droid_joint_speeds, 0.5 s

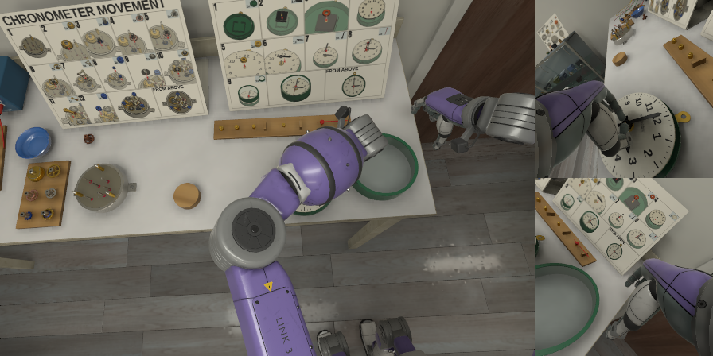R joints 126 56 -105 109 62 -57 56, 561 -199 103, 0 0 -100, 99 13 0, 56, tips 15 -2 125, 15 95 125, 6 44 74, -10 40 66. L joints 121 11 -112 79 85 -104 159, 528 95 38, 0 -1 -100, 4 -100 1, 2, tips 18 -33 107, 19 -55 109, 7 -45 63, -10 -43 56. Torso joints 418. Base. Camera 300 179 777, 33 0 -94, -24 -97 -8

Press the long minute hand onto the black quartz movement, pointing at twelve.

[0.00, 0.00, 0.00, 0.00, 0.00, 0.00, 0.00, 0.42, 0.000, 0.000, 0.000, 0.000, 0.000, 0.000, 0.000, 0.000, 0.000, 0.000, 0.000, 0.000, -0.01, 0.00, 0.00, 0.00, 0.00, 0.00, 0.00, 0.92, 0.000, 0.019, 0.006, -0.002, -0.018, 0.004, 0.000, 0.000, 0.000, 0.000, 0.002, 0.000, 0.000, 0.000, 0.000, 0.000]
